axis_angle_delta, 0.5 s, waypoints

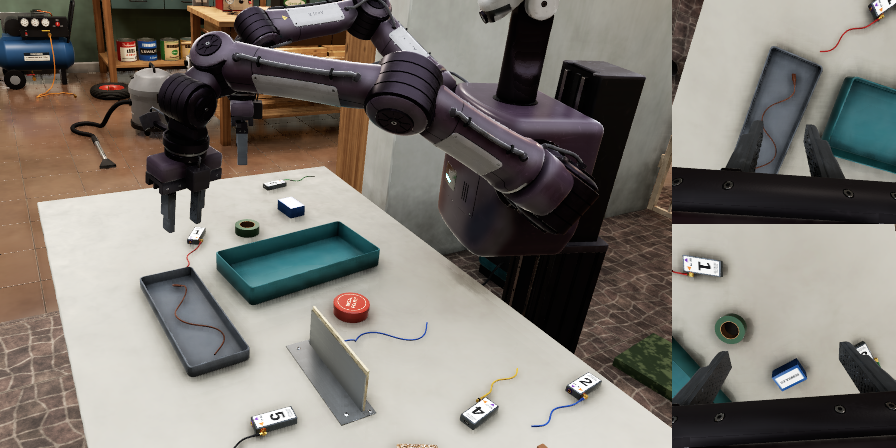R 541 -292 158, 0 0 -100, 0 -100 0, 110. L 649 87 172, 9 -11 -99, -79 -62 0, 41. Base. Camera 580 984 616, -19 -88 -45, -98 17 7

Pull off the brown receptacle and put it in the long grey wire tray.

done
